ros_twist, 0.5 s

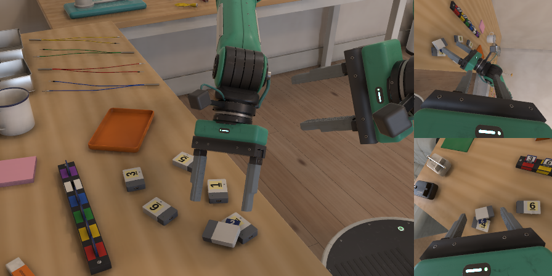R 662 109 72, 32 52 -79, 70 -69 -17, 81. L 564 165 262, 51 -74 -44, 9 -46 88, 51. Camera 839 613 545, -24 -80 -56, -96 30 0

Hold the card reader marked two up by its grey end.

right_twist: {linear: {x: 0.005, y: 0.015, z: -0.019}, angular: {x: -0.02, y: -0.09, z: 0.10}}
right_gripper: {position: 0.081}
left_twist: {linear: {x: 0.000, y: 0.000, z: 0.000}, angular: {x: 0.00, y: 0.00, z: 0.00}}
left_gripper: {position: 0.051}
